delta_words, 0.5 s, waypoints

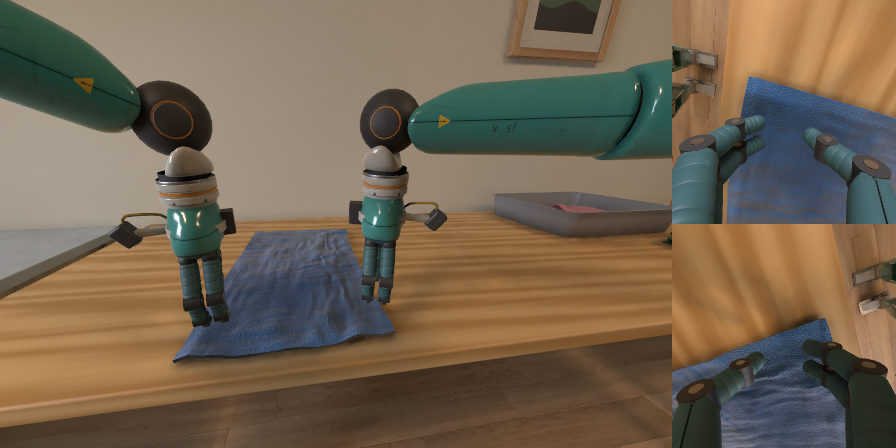R 64 201 332, 0 99 10, -18 10 -98, 37, tips 0 -28 145, 12 26 147, -12 27 147. L -171 204 289, 0 100 9, -34 -8 94, 38, tips 0 28 146, 12 -27 147, -12 -27 147. Base. Head -9 17. Camera 261, 0 30 95, 100 0 0

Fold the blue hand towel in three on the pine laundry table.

R left 1 down 17 near 35 tipnear 2 ccw 16 tipright 1 open 1t500500500i500501500m500500500 L left 1 down 15 near 32 tipnear 2 cw 10 tipleft 1 close 1t500501500i500500500m500499500 E500500
